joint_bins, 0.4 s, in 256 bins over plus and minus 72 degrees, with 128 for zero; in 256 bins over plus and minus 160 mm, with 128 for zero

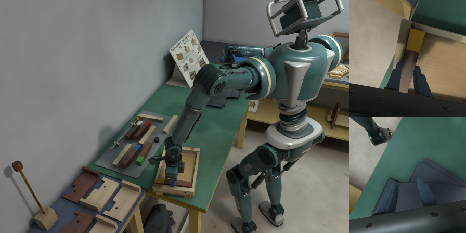R joints 67 10 -72 83 -104 103 -102, 428 8 141, -19 3 -98, 14 99 0, 40. L joints 32 122 -110 98 -35 22 -18, 12 637 65, 2 2 -100, 77 -64 0, 24. Torso joints 422. Base. Camera -663 980 989, 70 -38 -60, -50 -87 -3

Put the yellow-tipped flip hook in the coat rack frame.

128 128 128 128 128 128 128 94 128 128 128 128 128 128 128 94 128 128 128 128
